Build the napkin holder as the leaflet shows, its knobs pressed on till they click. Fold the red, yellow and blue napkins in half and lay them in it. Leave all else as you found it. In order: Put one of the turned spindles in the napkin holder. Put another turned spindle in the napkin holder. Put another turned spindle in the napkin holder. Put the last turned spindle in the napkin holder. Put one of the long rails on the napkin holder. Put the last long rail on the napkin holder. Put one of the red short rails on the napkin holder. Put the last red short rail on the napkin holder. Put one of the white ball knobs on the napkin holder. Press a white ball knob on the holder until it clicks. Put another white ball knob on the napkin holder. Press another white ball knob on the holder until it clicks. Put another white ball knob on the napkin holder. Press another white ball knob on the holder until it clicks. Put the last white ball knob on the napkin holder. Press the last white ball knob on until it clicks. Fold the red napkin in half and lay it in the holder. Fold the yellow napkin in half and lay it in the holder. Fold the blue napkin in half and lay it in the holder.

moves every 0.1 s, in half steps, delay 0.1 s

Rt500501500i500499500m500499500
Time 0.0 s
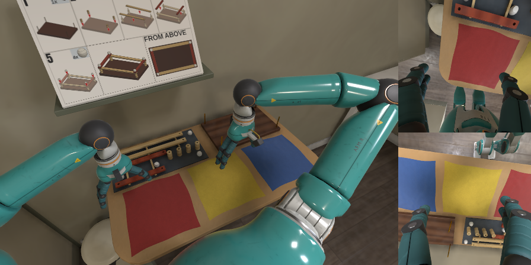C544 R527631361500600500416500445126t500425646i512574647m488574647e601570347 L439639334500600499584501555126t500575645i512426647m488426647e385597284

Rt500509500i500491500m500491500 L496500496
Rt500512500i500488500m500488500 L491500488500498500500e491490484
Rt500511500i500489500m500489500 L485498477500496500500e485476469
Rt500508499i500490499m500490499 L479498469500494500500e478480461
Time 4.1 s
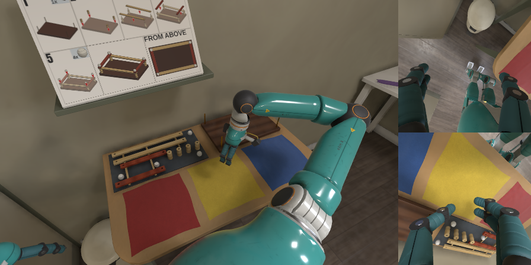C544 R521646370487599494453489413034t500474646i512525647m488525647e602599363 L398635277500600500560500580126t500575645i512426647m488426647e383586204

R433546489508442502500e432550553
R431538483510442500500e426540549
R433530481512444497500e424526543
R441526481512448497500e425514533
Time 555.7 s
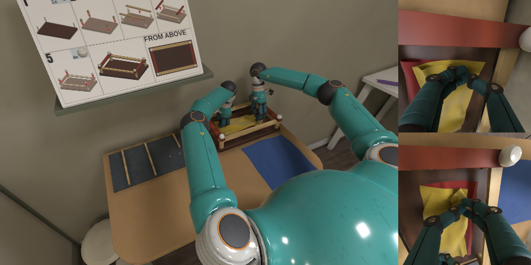C544 R568663445511597477539474412000t500494645i512502646m488502646e618607411 L523671444493598520460479589000t500501644i512496646m488496645e492605367

R502516500
R500516500t500510495
R500516498
R500514498
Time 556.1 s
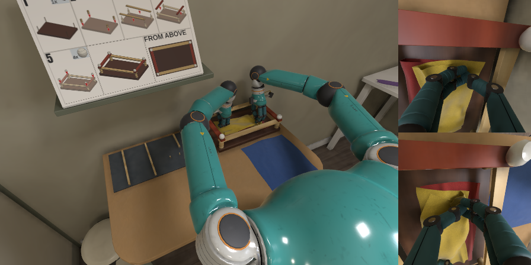C544 R568667445511597477539474412000t500495644i512500646m488500646e619609411 L523671444493598520460479589000t500501644i512496646m488496645e492605367

R500510500
R500504500
hold
hold
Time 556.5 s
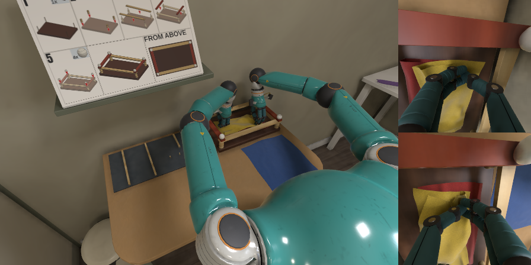C544 R568669445511597476539474412000t500495644i512500646m488500646e619610411 L523671444493598520460479589000t500501644i512496646m488496645e492605367

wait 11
R500492500 L500492500502500502500
R500484502500500502500 L502484498504500502500
R498480502 L502478496506500502500
R500482500502500500500 L504478492508500504500
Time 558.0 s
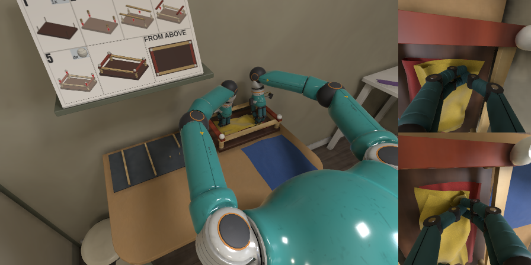C544 R568666445510597477540474412000t500495644i512500646m488500646e619608411 L523669444492597522460477589000t500501644i512496646m488496645e491602366

R500480500504500500500i500491496 L510472486512500506500
R502476500504500502500e512480498 L515466478514500506500
R504470498506500504500 L521464469516500506500t500499499i500503499m500502500
R506464496510500506500t500505498i500498498m500498498 L523462463514500508500t500501501i500501500m500499501
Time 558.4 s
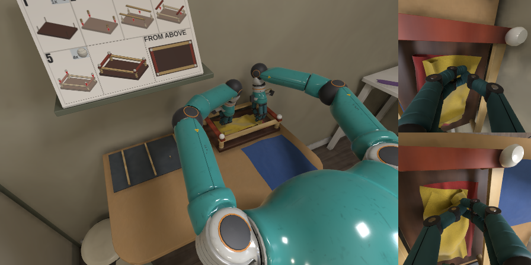C544 R568663445510597479540476411000t500495644i512500646m488500646e620606411 L525664442489595529461469587000t500501644i512496646m488496645e487597365

R512462490514500506500 L527464457t500501500
R518462484516500508500t500504498i500499498m500498498 L531464455i500501500
R525466475516500508500t500501500i500500499m500500499 L533464451498498500500t500500499i500500499e502464490
R533470467516500508500m500501500 L533468449496498500500i500501499e506466492
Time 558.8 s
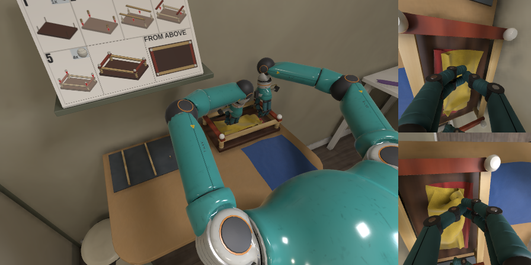C544 R570655443505599488540487409000t500495644i512502646m488502646e630601409 L531656433486592536463461584000t500504645i512496647m488495646e484589362

R537478459514500508500t500500499m500499500 L533476449492500498500t500499499e508472494
R537486457512500506500i500499500m500499500 L535488449490500496500t500498499i500502499m500501499e508484498
R537496457506500504500 L537498449488500494500
R537502457502500502500t500501500 L537506447484500494500
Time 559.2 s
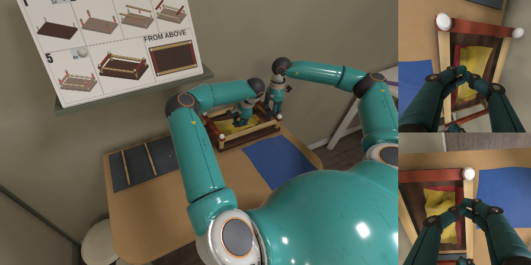C544 R579649434500600501541501409000t500495644i512503646m488503646e649596403 L539650420487594531461466586000t500504644i512496646m488495646e485583361

R531506461502500502500t500501500 L533508451484500494500
R527504467 L529506459488500494500
R521504475 L523504467490500496500
R514502482500500500500 L515504478492500498500
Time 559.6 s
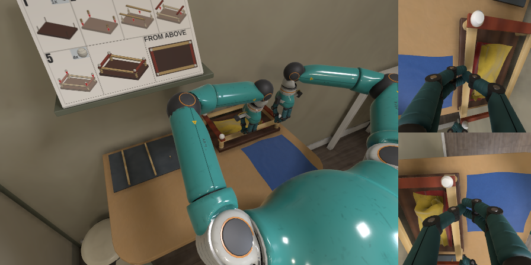C544 R585651427499600503541503409000t500494644i512503646m488503646e656596400 L545651411490597522460476589000t500504644i512496646m488495646e486584361

R506502490 L508502490496500498500
R502500498
L500500500
hold
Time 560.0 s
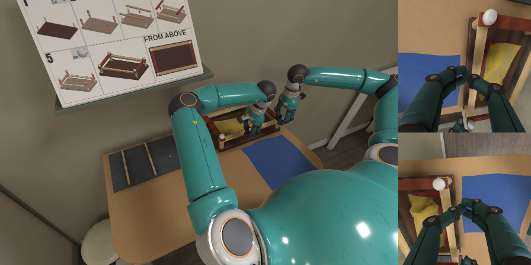C544 R587651424499600503541503409000t500494644i512503646m488503646e658595398 L547652408491598519460479589000t500504644i512496646m488495646e487584361

R502500498t500501500 Lt500498500
R504504492t500496501i500505501m500505501 L504504494498500498500t500504500i500497500m500496500
R510508486t500487501i500515501m500515501 L510508486496502498500t500514501i500487501m500487501
R515510478498502500500t500480501i500518500m500518500 L517510476492502498500t500521501i500481501m500481501
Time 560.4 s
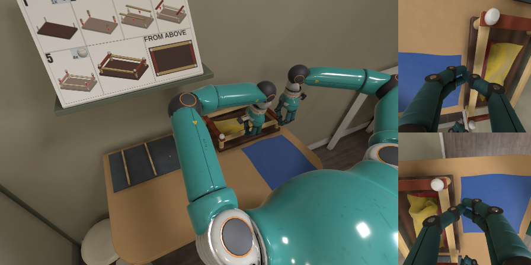C544 R588652423499600503541503409000t500491645i512507647m488507647e660595398 L548653407492598518460481590000t500508645i512493646m488492646e487584362

R521514467i500518500m500518500 L523514465490502496500t500518501i500482501m500483501
R525518459498502498500t500490500 L527518459488502494500t500511500
R527520455496502498500 L531520455488502494500
R527526455 L531526453488502494500
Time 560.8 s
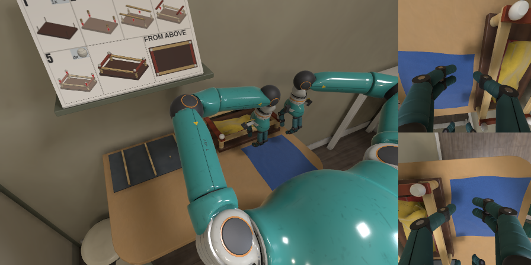C544 R592655416500600502539501408031t500475645i512523647m488523647e664595395 L553656400496599511461489591032t500525646i512476647m488476647e488586362

R527532457496502500500 L529532457488502494500
R523540463496502498500 L523540463488502496500
R519546467 L519546467490500496500
R517544472 L517546472492500496500
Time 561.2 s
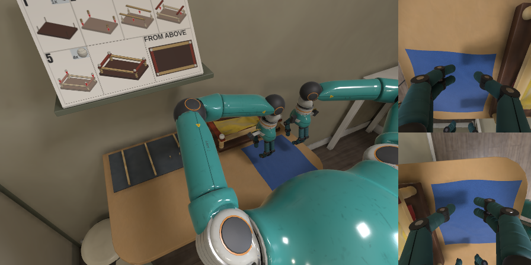C544 R598664406501600499538499408034t500474645i512525647m488525647e670597390 L560665390499600501462498592034t500526645i512475647m488475647e490592365

R513536476498500500500e512500490 L515540476494500496500
R510526482496500500500 L512528482496500498500e506512504
R508518488 L508520488
R504510494 L504508494498500500500
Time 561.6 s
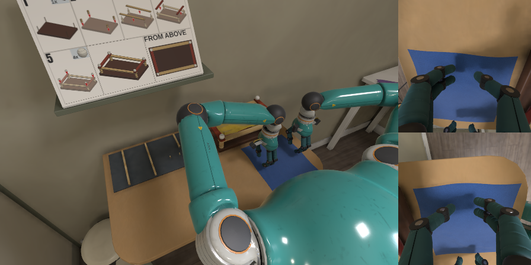C544 R601670402501600497538497408034t500474645i512525647m488525647e672597388 L562671385501600498462502592034t500526645i512475647m488475647e492595366

hold
hold
R500506500 L500506500
R500512500 L500512500
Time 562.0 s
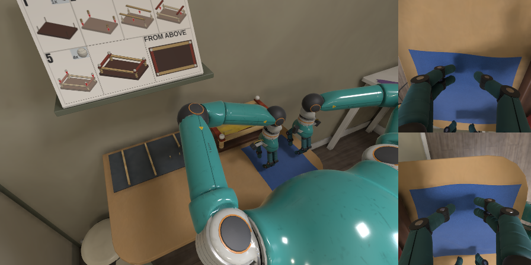C544 R601671402501600497538497408034t500474645i512525647m488525647e672597388 L562672385501600497462503592034t500526645i512475647m488475647e492596366

R500514500 L500516500
R500514498 L500514502
R502516498 L500514500
R502514498 L500514500
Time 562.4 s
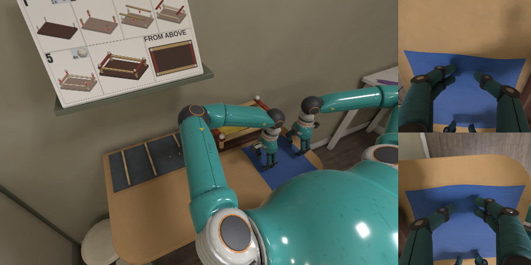C544 R601674402501600497538497408034t500474645i512525647m488525647e672599389 L562675385501600497462503592034t500526645i512475647m488475647e492598366

R500514500 L500514500
R500512500 L500512500
R500508500 L500508500
hold
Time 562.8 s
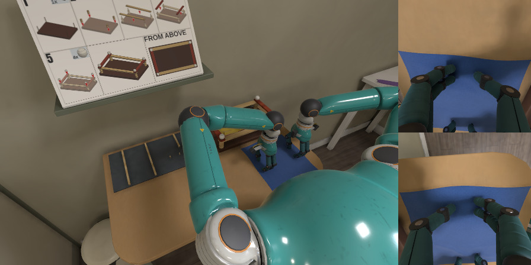C544 R601676402501600498538497407033t500475645i512525647m488525647e672599389 L562677385501600498462503592034t500526645i512475647m488475647e492599366

Li500500499
Rt500499501
hold
Lt500501501
Rt500503501i500496500m500496500 Lt500497501i500504501m500505500
Rt500504500i500495500m500495500 Lt500496501i500509501m500506500
Rt500505500i500495500m500495500 Lt500495500i500505500
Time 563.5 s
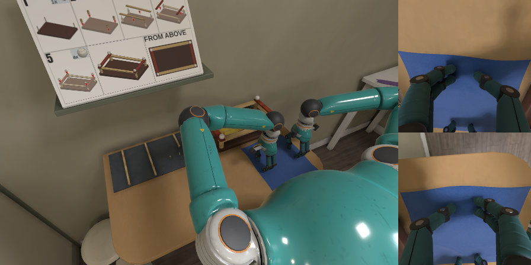C544 R601676402501600498538498407031t500475646i512523647m488523647e672599389 L562677385501600498462502592031t500525646i512476647m488477647e492599366

Rt500506500i500495500m500495500 Lt500494500i500506500m500506500
Rt500501500i500495500m500495500 Lt500494500
Rt500504499i500498499m500498499 Lt500496499i500503499m500502499
Rt500509497i500495498m500495498 Lt500490497i500507498m500506498
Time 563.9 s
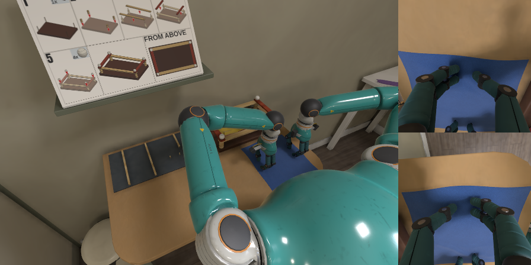C544 R601676402500600498538498407024t500477646i512518647m488517647e672599389 L562677386501600498462502592023t500523646i512483647m488483647e492599366

Rt500504499i500498500m500498500 Lt500485494i500510496m500509496
Rt500507498i500495499m500496499 Lt500485495i500510497m500510497
Rt500510497i500493498m500493498
Rt500499501i500501501m500501501 Lt500506504i500493503m500494503
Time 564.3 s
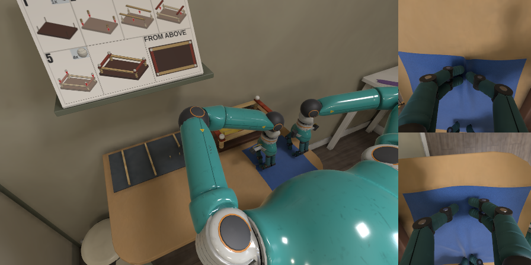C544 R601676402501600498538498407012t500483644i512512645m488513645e672600389 L562678385501600498462503592000t500508641i512493643m488492643e492599366

Rt500501500i500499500m500499500 L500500500t500510505
Rt500498502i500504502m500504502 Lt500511505
Ri500503501 Lt500508503
Rt500498502 Lt500507503i500496501m500497501
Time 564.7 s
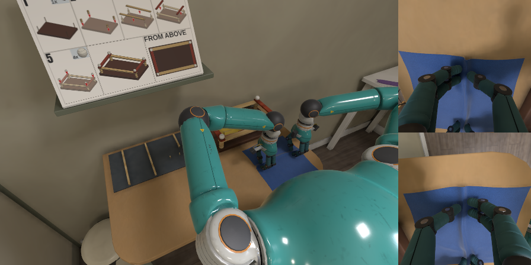C544 R601676402501600497538497407011t500485644i512513646m488513646e672600389 L563677385501600497462503592010t500513644i512486646m488486646e492599366

Rm500502501 L500500502t500508502m500499500
Rt500497502m500502500 Li500497501
R500502500m500503500 Lt500507502i500499500
Rt500496502 Li500501500
Rt500496502m500501500
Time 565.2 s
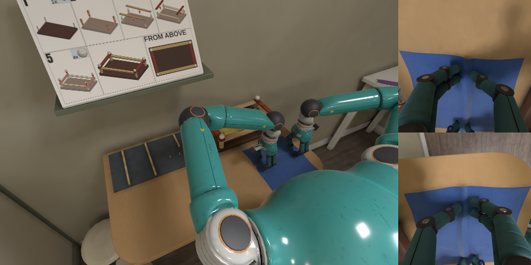C544 R601676402501600497538497407013t500485645i512515646m488516646e672599389 L563677385501600497462503592016t500518646i512483647m488485647e492599366

Rt500496502
R500506502t500495502m500499500 L498506500
R500508502 Lt500503501
R500508500 L498508500
R502510498t500494502 L498508498
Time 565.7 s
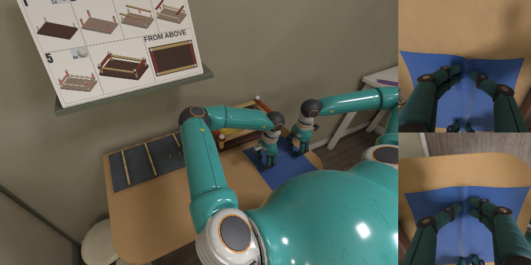C544 R601676402501600498538498407013t500485645i512515647m488516646e672599389 L563677385501600498462502592016t500518646i512485647m488485647e492599366

R504510496 L500508494t500502501
R504510494t500493502 L500508494
R504510494 L502508492
R504510492 L502508492t500500501
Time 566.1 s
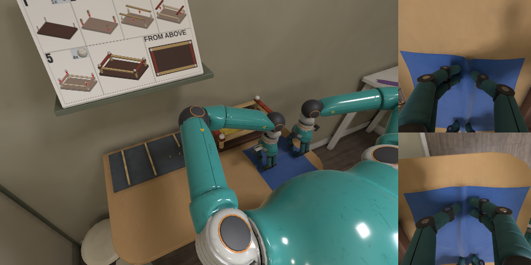C544 R601676401500600498538498407015t500483645i512515647m488516646e673599389 L563677384501600498462502592018t500520646i512485647m488485647e492599366

R504510492 L502508490t500498500
R504510492 L502508490
R506510492498500498500t500499501 L502510490t500495499
R506510490 L502510488t500494498
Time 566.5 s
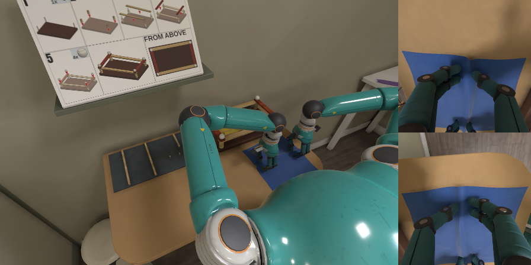C544 R602676400500600499538499407019t500480646i512515647m488516646e673599388 L563677383501600499462501592020t500522647i512485647m488485647e492598366

R506510490t500501500 L504510486t500492498
R506512490t500503500 L504510488t500492498
R506512490t500505500 L504508490t500491498
Rt500507499 Lt500491498
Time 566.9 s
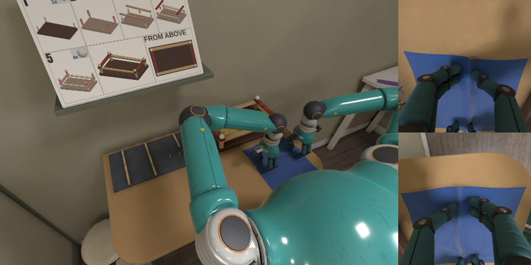C544 R602676399500600500538500407021t500477647i512515647m488516646e674599388 L563677382501600499461501592019t500521647i512485647m488485647e493598366

Rt500508499 Lt500491498
Rt500510498 Lt500493498
Rt500511498
Rt500512497
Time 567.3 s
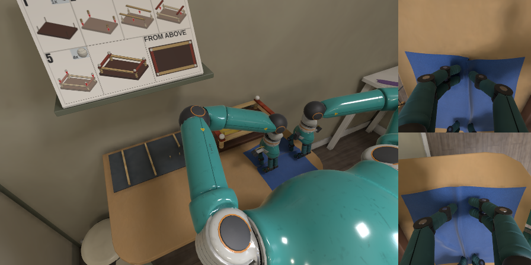C544 R602676399500600500538500407021t500477647i512515647m488516646e674599387 L564677382501600498462502592012t500514645i512485647m488485647e493599366

Rt500512497 Li500499500
Rt500512497 Lt500499499
Lt500502500i500497500
Rt500509497 Lt500503501i500497501
